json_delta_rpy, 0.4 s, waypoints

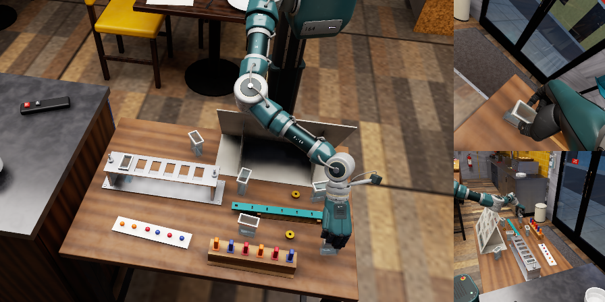R 715 -84 83, 0 0 -100, 99 -17 0, 19, tips 15 22 125, 15 68 126, 7 43 74, -10 40 66, -22 39 60. Base. Camera 1212 -525 1099, -64 14 -75, 18 98 4

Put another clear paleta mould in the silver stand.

{"arm": {"position": {"x": -1.7, "y": -2.6, "z": 11.4}, "rotation": {"roll": 0.0, "pitch": -0.1, "yaw": 0.0}, "grip": 0.02, "thumb": {"thumb_x": 1.0, "thumb_y": 10.4, "thumb_z": -1.9}, "index": {"index_x": 1.8, "index_y": -10.6, "index_z": -2.8}, "middle": {"middle_x": 0.0, "middle_y": 0.0, "middle_z": -3.0}, "ring": {"ring_x": 0.0, "ring_y": 0.0, "ring_z": -3.0}, "little": {"little_x": 1.0, "little_y": 0.0, "little_z": -3.0}}, "base": {"forward": 0.0, "left": -0.4, "turn_left": 0.0}}
